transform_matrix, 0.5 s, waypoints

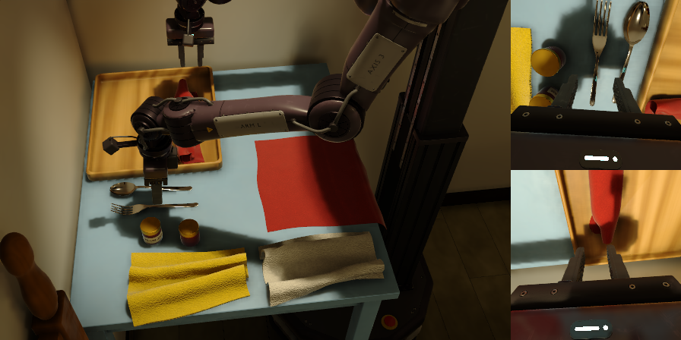R 427 -267 133, 5 -10 -99, 100 1 5, 32. L 523 90 73, 9 0 -100, 0 -100 0, 52. Base. Camera 405 903 1039, -8 -65 -75, -99 12 0
right matrix: -0.004 0.999 0.050 0.427 0.994 0.009 -0.104 -0.267 -0.105 0.049 -0.993 0.133; gripper: 0.032
left matrix: 0.996 0.004 0.090 0.523 0.004 -1.000 0.003 0.090 0.090 -0.002 -0.996 0.073; gripper: 0.052
base: 0.000 0.000 0.000

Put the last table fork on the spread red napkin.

right matrix: -0.004 0.999 0.050 0.428 0.995 0.009 -0.104 -0.267 -0.104 0.049 -0.993 0.133
left matrix: 0.996 -0.001 0.087 0.523 -0.001 -1.000 0.003 0.090 0.087 -0.003 -0.996 0.072; gripper: 0.046
